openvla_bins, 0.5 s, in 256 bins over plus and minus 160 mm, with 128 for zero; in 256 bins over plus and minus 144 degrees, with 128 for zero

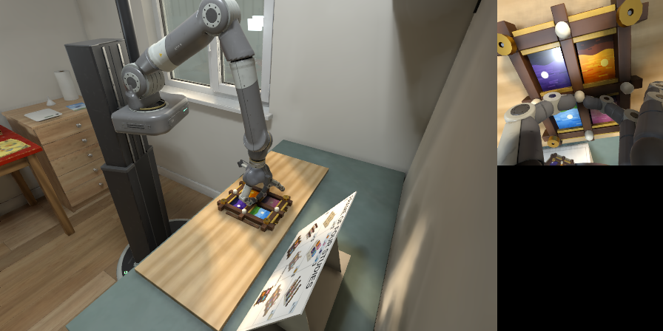R 30 144 1036, -1 85 53, 74 -35 57, 11, tips 0 -19 155, 30 121 160, 0 15 157, -30 126 155. Base. Camera 729, 1 -84 -54

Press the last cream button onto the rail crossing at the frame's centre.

128 116 120 128 128 128 0 128 128 128 128 128 128 128 128 128 128 128 128 128 128 128
